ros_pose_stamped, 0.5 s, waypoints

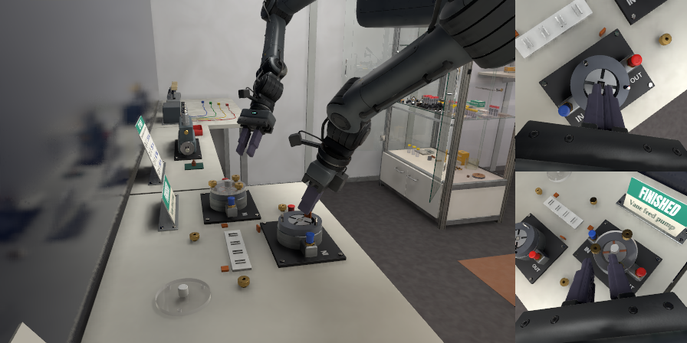R 330 -262 1006, 55 38 -74, 57 -82 0, 23. L 305 18 944, 21 -35 -91, -86 -51 0, 4. Base. Camera 742 681 1299, -41 -85 -33, -90 43 -1
right_pose: {position: {x: 0.3297, y: -0.2622, z: 1.0063}, orientation: {x: -0.890, y: -0.279, z: -0.343, w: 0.108}}
right_gripper: {position: 0.0231}
left_pose: {position: {x: 0.3052, y: 0.0179, z: 0.9444}, orientation: {x: 0.848, y: -0.486, z: 0.183, w: 0.104}}
left_gripper: {position: 0.0036}
base: {forward: 0.0000, left: 0.0000, turn_left: 0.000}

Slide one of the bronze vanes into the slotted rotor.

left_pose: {position: {x: 0.3055, y: 0.0205, z: 0.9321}, orientation: {x: 0.847, y: -0.489, z: 0.179, w: 0.107}}
left_gripper: {position: 0.0004}
